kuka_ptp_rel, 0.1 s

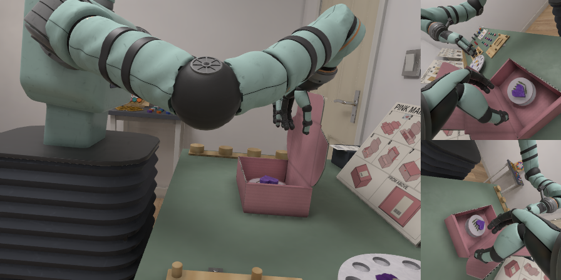R joints 64 45 -31 89 135 -115 -26, 504 -142 1016, 15 0 -99, -37 93 -6, 46, tips 13 10 104, 18 69 105, 3 69 105. L joints 67 45 -43 91 122 -89 -13, 510 77 992, 3 -3 -100, 1 100 -3, 51, tips 13 -7 104, 18 -70 105, 3 -70 105. Torso joints 251. Base. Camera 324 -799 1117, 0 98 -21, 100 1 8

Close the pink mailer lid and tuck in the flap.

R: PTP_REL {A1 3.34, A2 -2.62, A3 -1.33, A4 -5.70, A5 0.99, A6 -2.72, A7 -3.41}
R: GRIP(48.1)
L: PTP_REL {A1 2.30, A2 -0.41, A3 0.16, A4 -3.75, A5 4.53, A6 -6.21, A7 -7.13}
L: GRIP(49.7)
